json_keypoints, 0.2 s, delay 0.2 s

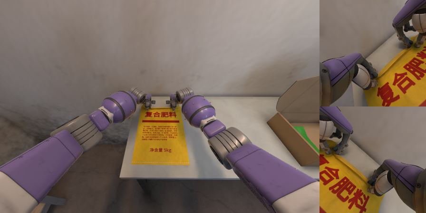R 659 -88 836, 2 0 -100, 99 17 2, 5, tips 15 33 125, 24 51 126, 6 55 125, -10 40 66. L 660 76 835, 2 0 -100, -98 18 -2, 7, tips 15 -33 124, 24 -55 126, 6 -55 126, -10 -40 66. Base. Head 0 46. Camera 132 0 1386, 70 0 -72, 0 -100 0
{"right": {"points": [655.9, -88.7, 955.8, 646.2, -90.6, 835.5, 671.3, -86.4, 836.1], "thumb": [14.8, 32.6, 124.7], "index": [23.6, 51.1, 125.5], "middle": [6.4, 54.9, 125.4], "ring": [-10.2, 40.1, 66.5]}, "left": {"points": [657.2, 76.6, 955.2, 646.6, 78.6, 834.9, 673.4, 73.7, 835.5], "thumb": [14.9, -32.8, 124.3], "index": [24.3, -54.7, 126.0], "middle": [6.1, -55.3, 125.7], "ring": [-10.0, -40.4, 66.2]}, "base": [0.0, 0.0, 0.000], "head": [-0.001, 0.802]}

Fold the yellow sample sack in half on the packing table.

{"right": {"points": [650.8, -89.7, 951.8, 644.9, -91.2, 831.5, 664.6, -87.9, 832.2], "thumb": [15.4, 41.9, 125.0], "index": [23.6, 46.1, 124.5], "middle": [6.4, 46.9, 125.5], "ring": [-10.2, 40.4, 65.7]}, "left": {"points": [651.6, 78.7, 951.3, 645.9, 80.0, 831.0, 666.1, 76.3, 831.8], "thumb": [15.0, -41.6, 125.0], "index": [24.2, -47.0, 124.1], "middle": [6.3, -51.9, 125.5], "ring": [-9.9, -40.5, 66.2]}}
